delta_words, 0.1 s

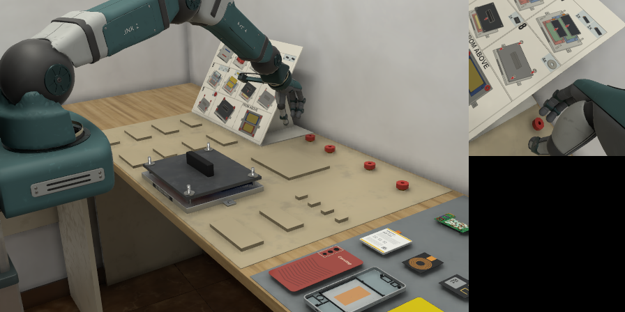R 140 481 1522, 8 99 11, 60 -14 79, 35, tips 15 22 124, 24 72 125, 6 72 125. Base. Camera 568, -1 36 93, 100 3 0

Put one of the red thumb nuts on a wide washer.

R left 1 close 1t500500500i500500500m500500500 B541500500
